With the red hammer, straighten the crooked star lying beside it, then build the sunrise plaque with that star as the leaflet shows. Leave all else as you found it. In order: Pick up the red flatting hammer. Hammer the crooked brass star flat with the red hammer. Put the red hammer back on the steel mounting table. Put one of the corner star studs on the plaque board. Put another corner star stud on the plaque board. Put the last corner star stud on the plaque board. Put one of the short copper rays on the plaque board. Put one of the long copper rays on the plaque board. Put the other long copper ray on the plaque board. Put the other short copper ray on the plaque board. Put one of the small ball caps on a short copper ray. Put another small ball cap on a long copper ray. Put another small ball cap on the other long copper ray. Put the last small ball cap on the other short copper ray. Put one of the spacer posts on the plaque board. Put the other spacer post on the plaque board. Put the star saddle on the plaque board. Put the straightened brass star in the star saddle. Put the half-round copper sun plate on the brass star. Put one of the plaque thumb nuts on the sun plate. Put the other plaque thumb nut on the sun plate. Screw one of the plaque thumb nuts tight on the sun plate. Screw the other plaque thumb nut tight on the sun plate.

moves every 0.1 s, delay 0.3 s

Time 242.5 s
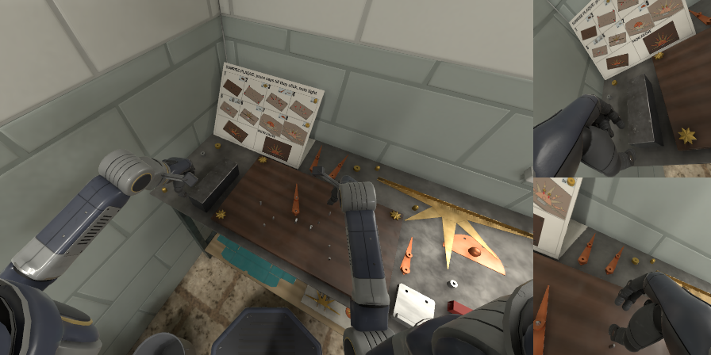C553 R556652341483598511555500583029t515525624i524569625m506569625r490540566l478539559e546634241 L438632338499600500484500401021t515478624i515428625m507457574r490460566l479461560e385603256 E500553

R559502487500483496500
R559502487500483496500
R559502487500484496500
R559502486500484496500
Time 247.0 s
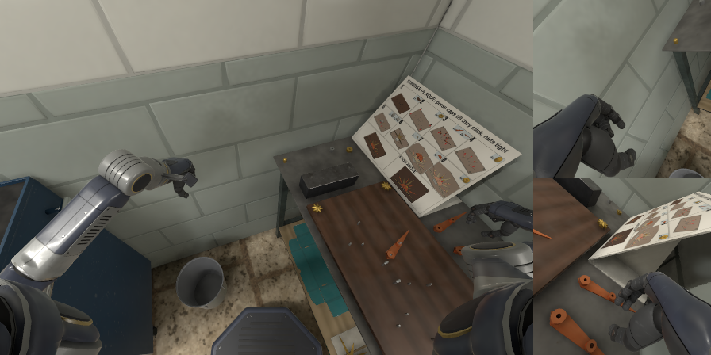C553 R657656319498600504463496593029t515525624i524569625m506569625r490540566l478539559e599602273 L438632338499600500484500401021t515478624i515428625m507457574r490460566l479461560e384603256 E500553

hold
hold
R502497494500501500500 B500500500
R505495490
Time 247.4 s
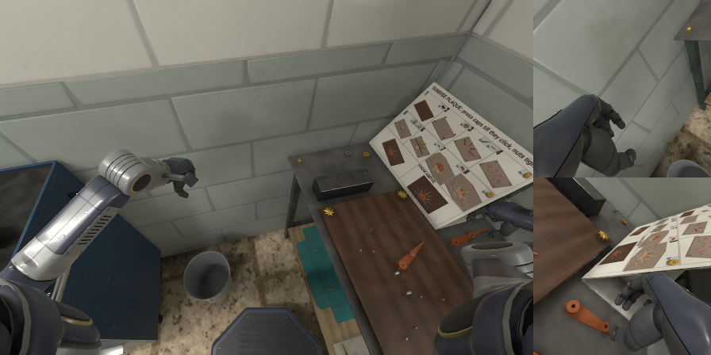C553 R657656319498600504463496593029t515525624i524569625m506569625r490540566l478539559e599602273 L438632338499600500484500401021t515478624i515428625m507457574r490460566l479461560e384603256 E500553

R504496491500501500500
hold
hold
hold
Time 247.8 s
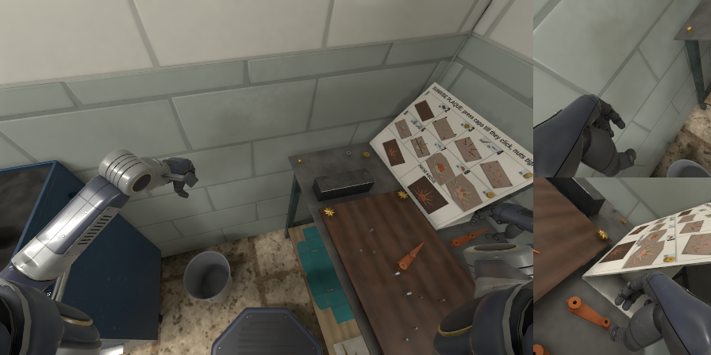C553 R659655316498600504464496593029t515525624i524569625m506569625r490540566l478539559e600602272 L438632338499600500484500401021t515478624i515428625m507457574r490460566l479461560e384603256 E500553

R498506500
R498514500
R499519499500501499500
R500519499t500502500i500498500m500498500
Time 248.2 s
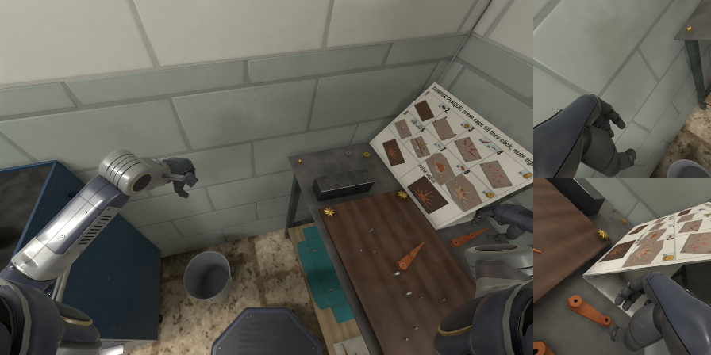C553 R659656316498600504464496593029t515525624i524569625m506569625r490540566l478539559e600602272 L438632338499600500484500401021t515478624i515428625m507457574r490460566l479461560e384603256 E500553

R499517499t500505500r500500499
R499512499t500502500i500498500m500498500r501500500
R499506499t500506499i499497500m500497499r500500499
Rt500499500i500499500m500499500r500500501
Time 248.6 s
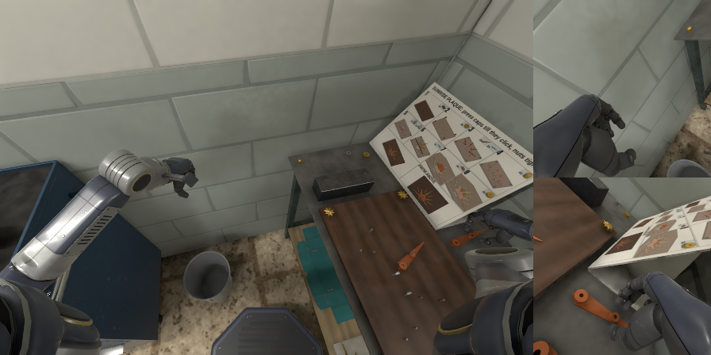C553 R659665316499600504465496594026t515527624i524567625m506567625r490540566l478539559e600603271 L438632338499600500484500401021t515478624i515428625m507457574r490460566l479461560e384603256 E500553

hold
Rt500501501i500497500m500497501
Rt500502500i500496500m500496500
Rt500503500i500496500m500495500
Rt500504500i500496500m500495500
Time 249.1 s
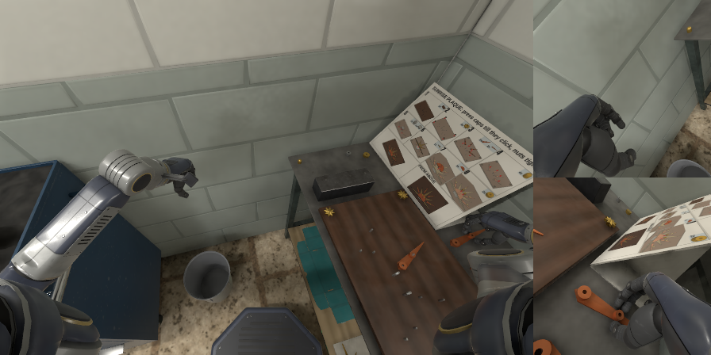C553 R659666317499600504465496594021t515529624i524566625m506566625r490540566l478539559e601603270 L438632338499600500484500401021t515478624i515428625m507457574r490460566l479461560e384603256 E500553

Ri500496500m500495500
Rt500504500i500495500m500495500
Rt500505500i500495500m500497500
Rt500501500i500495500m500500499
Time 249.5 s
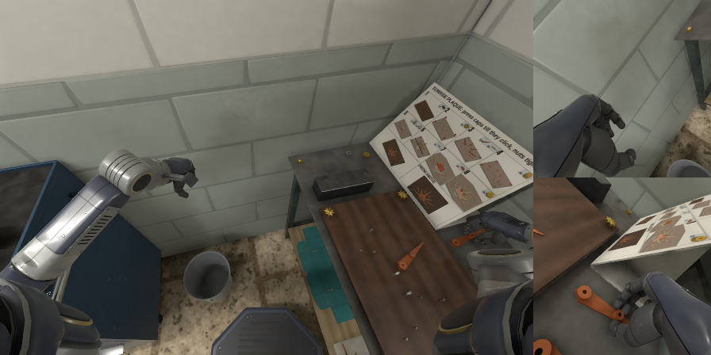C553 R659666316499600504465496594013t515532624i524560625m506560625r490540567l478539559e601603270 L438632338499600500484500401021t515478624i515428625m507457574r490460566l479461560e384603256 E500553

Rt500505498i500498499m500497498r500500499
Rt501513496i499496498m500493497r500500497l501500498
Rt502520493i498493497m499490496
Rt502521493i498492497r500500497l501500497
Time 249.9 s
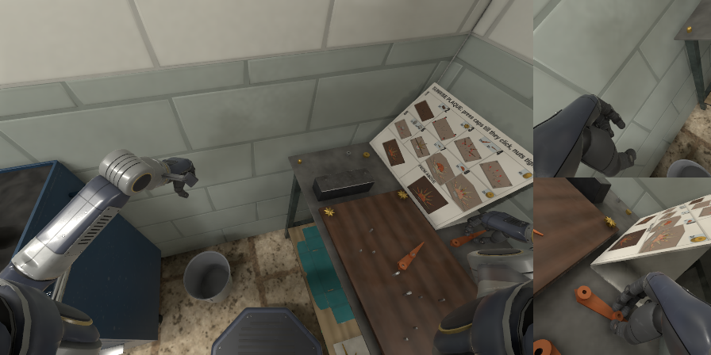C553 R659666317499600504465496594010t515532625i524556626m506558625r490540567l478539559e601603270 L438632339499600500484500401021t515478624i515428625m507457574r490460566l479461560e384603256 E500553

Ri498491497m499490496r500500497
Rt501520493r500500497l500500498
Rr500500497l500500498
Rr500500497l500500498
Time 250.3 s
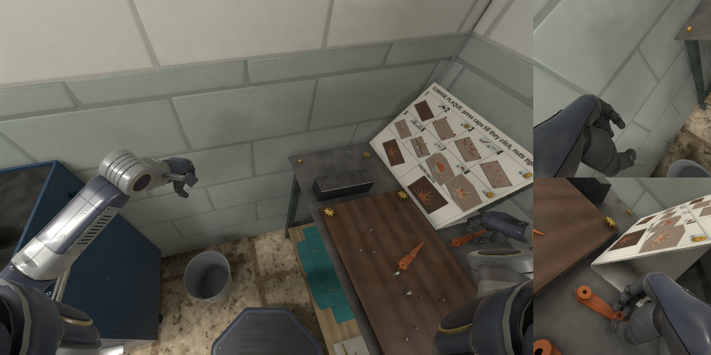C553 R659666316499600504465496594007t516534624i524556625m506557625r490540563l479540557e601603270 L438632339499600500484500401021t515478624i515428625m507457574r490460566l479461560e384603256 E500553

hold
Rr500501497l500501498
hold
R499499499
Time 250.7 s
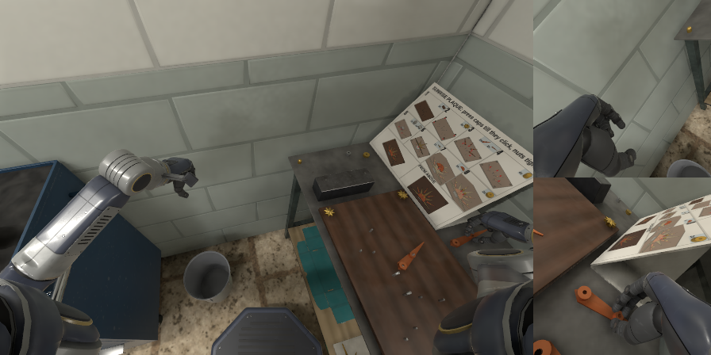C553 R659666317499600504465496594007t516534624i524555625m506556625r490540559l479540554e601603270 L438632339499600500484500401021t515478624i515428625m507457574r490460566l479461560e384603256 E500553

R500492499r499501499l500501498
R498482498t500517494i498493497m500492496
R490475489500500500500t499513496i499495498m500493497r500501499
R480473478t499514495i499495497m500492496r500502499
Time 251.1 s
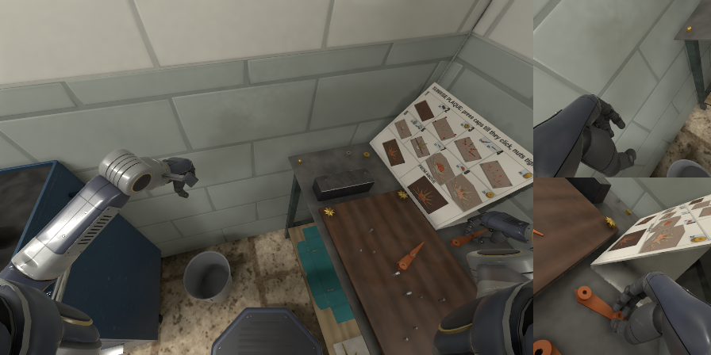C553 R658665316499600504465496594007t516534624i524556625m506557626r490541557l478541552e600603270 L438632338499600500484500401021t515478624i515428625m507457574r490460566l479461560e384603256 E500553

R473475469t499516494i498493497
R469477464t500518494i498492497m500491496
R470481466t500519493i498491497
R474485471
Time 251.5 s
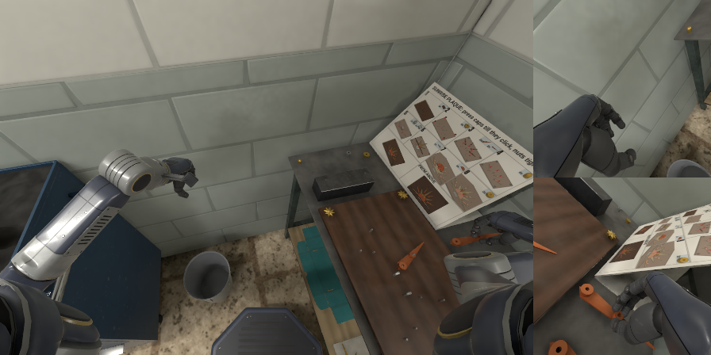C553 R652655308500600504465496594007t516535624i524556625m506556625r490543556l478541551e591612270 L438632338499600500484500401021t515478624i515428625m507457574r490460566l479461560e384603256 E500553

R481489478t499518493i498490496m499490495
R487492484
R493495491
hold
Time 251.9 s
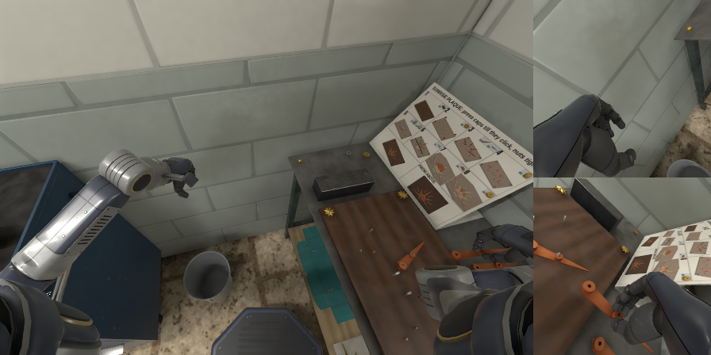C553 R641648296500600504465496594006t516535624i524557625m507556625r490543556l478541551e582620267 L438632338499600500484500401021t515478624i515428625m507457574r490460566l479461560e384603256 E500553

hold
hold
hold
B498499491
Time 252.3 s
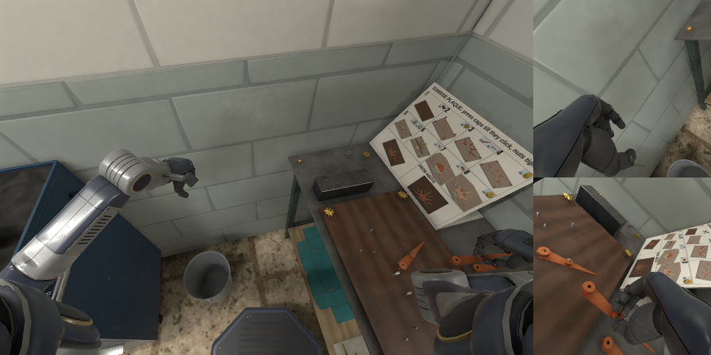C553 R639647294499600504465496594006t516535624i524556625m506556625r490543556l478541551e582620266 L438632338499600500484500401021t515478624i515428625m507457574r490460566l479461560e384603256 E500553

B494498475
B489497458
B486497445
B485496439
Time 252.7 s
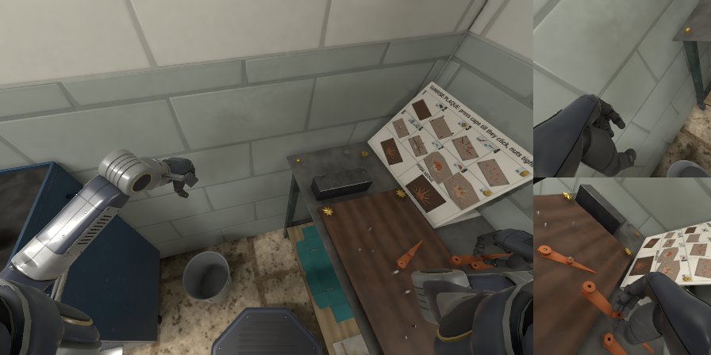C553 R639647294499600503465497594006t516535624i524556625m506556625r490543556l478541551e582620265 L438632338500600500484500401021t515478624i515428625m507457574r490460566l479461560e385603255 E500553

B485496441
B487496450
B491498463
B496499481
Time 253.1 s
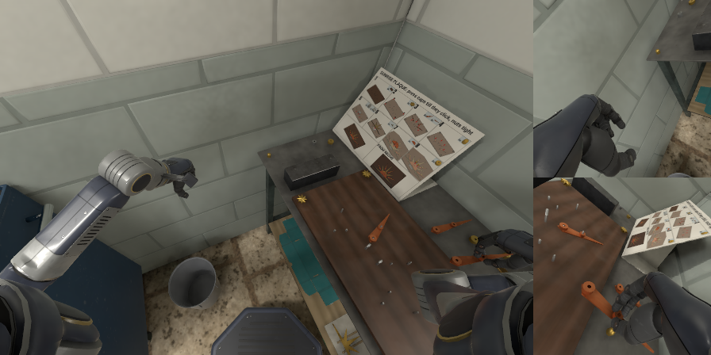C553 R639647294499600504465496594006t516535624i524556625m506556625r490543556l478541551e580620269 L438632338499600500484500401021t515478624i515428625m507457574r490460566l479461560e383603255 E500553

hold
hold
hold
hold
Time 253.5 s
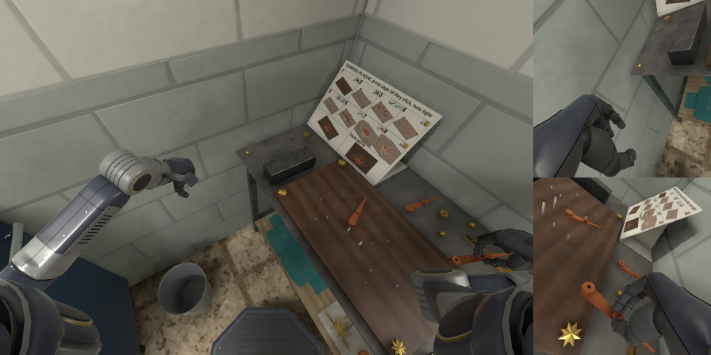C553 R639647294499600504465496594006t516535624i524556625m506556625r490543556l478541551e581620267 L438632339499600500484500401021t515478624i515428625m507457574r490460566l479461560e384603256 E500553

hold
hold
hold
hold
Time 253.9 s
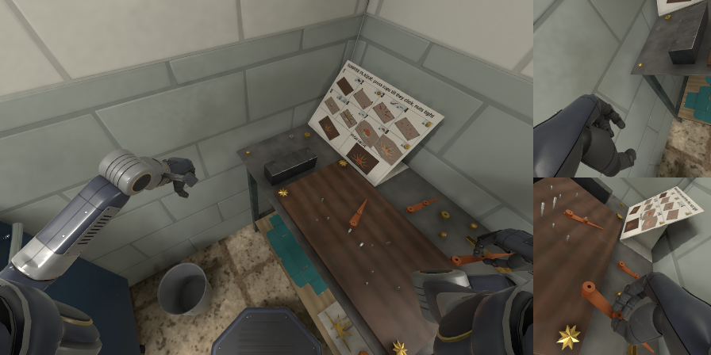C553 R639647294499600504465496594006t516535624i524556625m506556625r490543556l478541551e582620266 L438632338499600500484500401021t515478624i515428625m507457574r490460566l479461560e384603256 E500553

R492500509500496500500
R484500519500492501500
R475501531500487501500
R468501540501483501500
